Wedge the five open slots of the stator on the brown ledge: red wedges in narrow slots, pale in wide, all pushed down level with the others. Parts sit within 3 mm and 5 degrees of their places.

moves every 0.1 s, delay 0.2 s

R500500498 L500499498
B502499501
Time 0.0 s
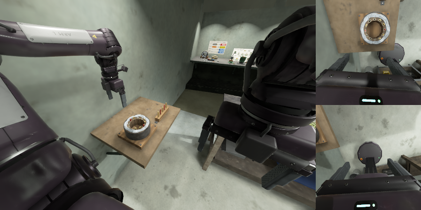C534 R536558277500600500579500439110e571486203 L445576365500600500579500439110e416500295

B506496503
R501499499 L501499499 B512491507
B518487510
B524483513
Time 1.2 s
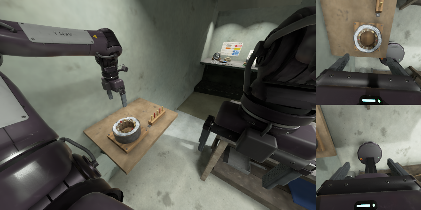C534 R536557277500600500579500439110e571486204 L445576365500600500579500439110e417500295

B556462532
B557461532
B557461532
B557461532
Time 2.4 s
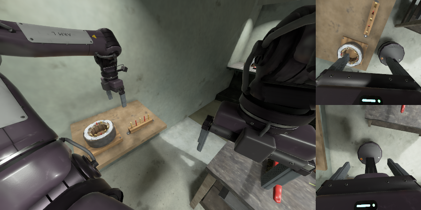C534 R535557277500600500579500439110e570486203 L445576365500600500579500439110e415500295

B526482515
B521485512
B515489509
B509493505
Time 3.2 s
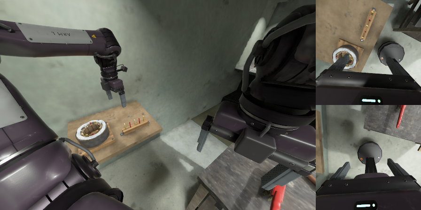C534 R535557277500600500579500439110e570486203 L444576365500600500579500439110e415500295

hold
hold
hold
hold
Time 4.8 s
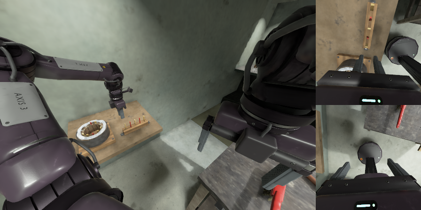C534 R536557277500600500579500439110e571486203 L441613375500600499558500419027e413514309

L500526500
L500522499
L500520498
L500516498
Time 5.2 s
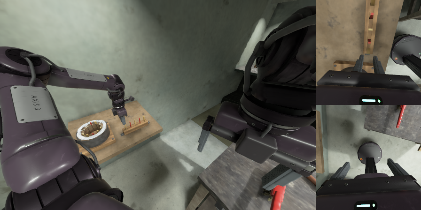C534 R536558277500600500579500439110e571486203 L441626376500600500555500417027e413520314

L500512499
L500506499
L500501498
hold
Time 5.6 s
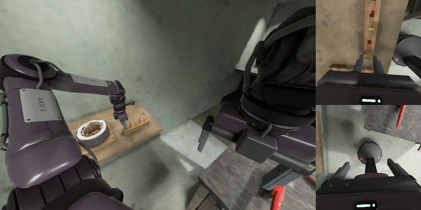C534 R536558277500600500579500439110e571486203 L441632376500600500555500417027e413523316

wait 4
L500498498
hold
L500498498
hold
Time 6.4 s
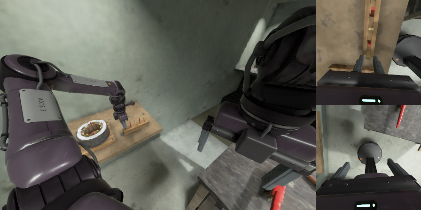C534 R536558277500600500579500439110e571486203 L441631376500600500555500417027e413523316

hold
L501499499
L501499500500500500473
L501498500
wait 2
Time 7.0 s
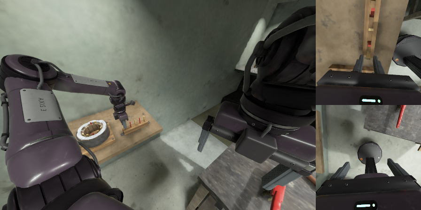C534 R536558277500600500579500439110e571486203 L441631376500600500555500417027e413523316

hold
hold
hold
hold
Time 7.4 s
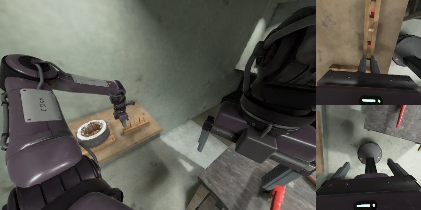C534 R536558277500600500579500439110e571486203 L441631376500600500555500417010e413523316

hold
L500493499
L500485499
L500472498
L500461498
L497455498500499500500e505478487
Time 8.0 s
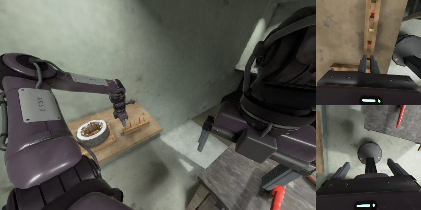C534 R536558277500600500579500439110e571486203 L441627376500600500555500417010e413520314

L491455497500496500500
L478461497500492500500
L464471497499487500500
L456483496499484500500
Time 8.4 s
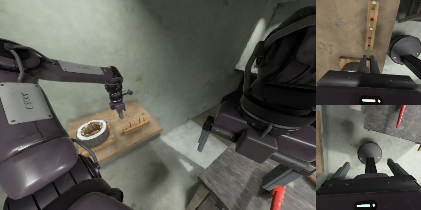C534 R536558277500600500579500439110e570486203 L438608376500600501559500419010e412512307

L453494496500483500500
L452499495500482501500
L453500495500482501500
L457503496500484501500
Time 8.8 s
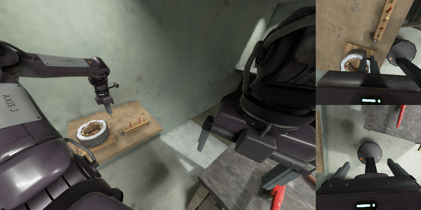C534 R536557277500600500579500439110e571486203 L419602375501600500577499436010e408513301

L464508496500487500500
L478512497500492500500
L491512498
hold
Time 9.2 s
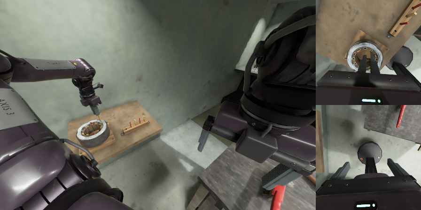C534 R536558277500600500579500439110e571486203 L401605374501600500589499454010e404516300

L501501499
hold
hold
L500502500
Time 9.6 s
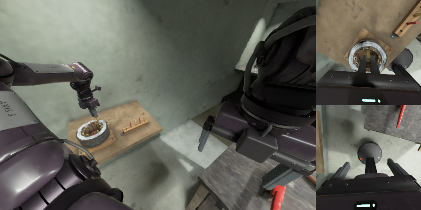C534 R536558277500600500579500439110e571486203 L400608374500600500589500455010e404517301

L501505501
L501507500
L500508499e501503504
L500510498e501503504
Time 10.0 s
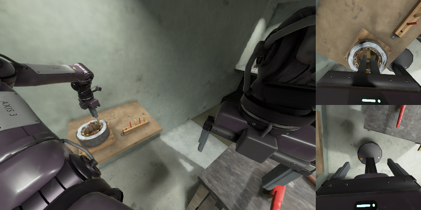C534 R536557277500600500579500439110e571486203 L401610375500600500589500455010e403518302

L500512498
L500515498501499501500
L500516499
L500517499500500500500
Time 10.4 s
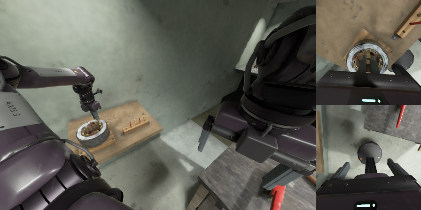C534 R536557277500600500579500439110e571486203 L400615375500600500589500455010e403520303

L500518498
L500518498
L500516499
L500509498
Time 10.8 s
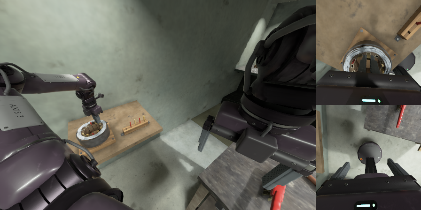C534 R536557277500600500579500439110e571486203 L401623375500600500590500456010e401524304

L500505498
L500500498
L500496499
L500495498
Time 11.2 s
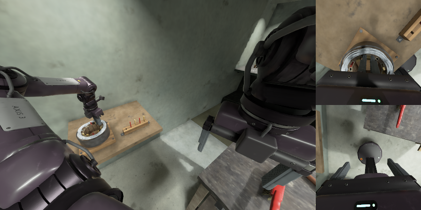C534 R536558277500600500579500439110e570486204 L400625376500600501590500456010e401525305

L500495498
hold
hold
L500495498500500500510
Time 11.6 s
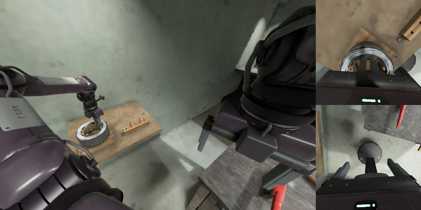C535 R536557277500600500579500439110e571486203 L401625375500600500590500456010e401525304

L500495498500500500506
hold
hold
hold
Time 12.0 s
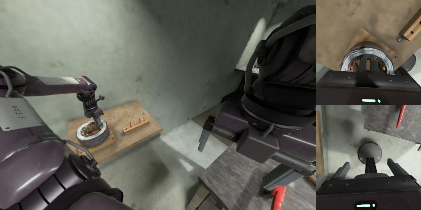C535 R536557276500600500579500439110e571486202 L401625374500600500590499456010e401525304

hold
L500499498
L500494499
L502487499
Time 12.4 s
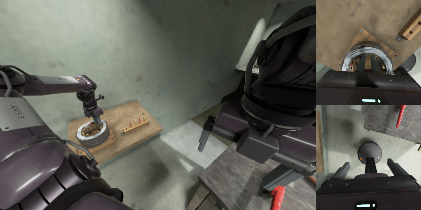C534 R536557277500600500579500439110e571486203 L401624375500600500590500456016e401524305

L510479499500503500500
L520474500500506500500
L534482503500510500500
L546493505500515500500
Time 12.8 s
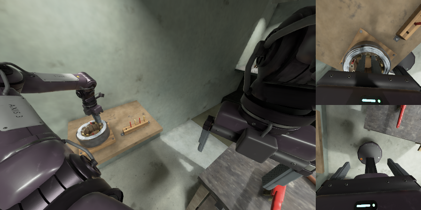C534 R536557277500600500579500439110e571486203 L404617375500600500588500453016e403520303

L552500506500517500500e515497515
L552500506500516500500
L552499506500516500500
L551500505501516500500
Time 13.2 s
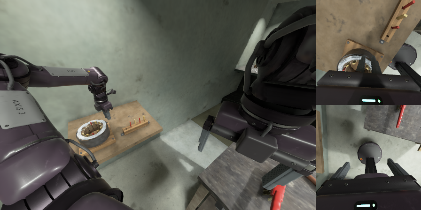C534 R536557277500600500579500439110e571486203 L424614378500600500576500435016e409519309

L545506504501514499500
L537512503500511499500
L523518502500507499500
L510522501
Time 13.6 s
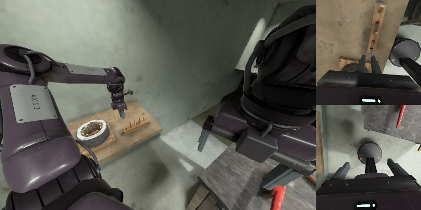C534 R536557277500600500579500439110e570486203 L444616381500600500559500419016e417519316

L502522499500501500500
L500520498
L500516498
L500512499
